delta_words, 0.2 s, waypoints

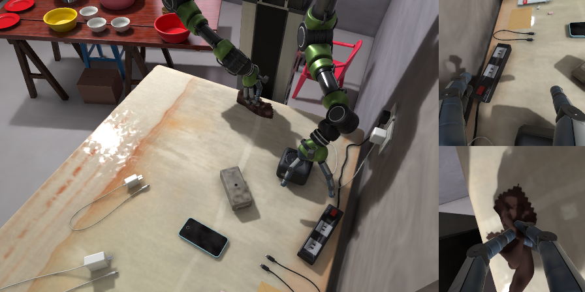R 168 934 991, 28 94 -20, -60 0 -80, 0, tips 0 -1 144, 12 12 151, -12 19 143. L 286 859 518, -10 72 -69, -90 24 38, 126, tips 0 75 145, 12 -74 147, -12 -74 147. Base. Camera 1752, 1 78 62, 100 -1 0

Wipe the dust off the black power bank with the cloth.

R left 2 up 62 near 14 cw 1 close 1t500525483i500465482m500494499 L right 0 B500500500
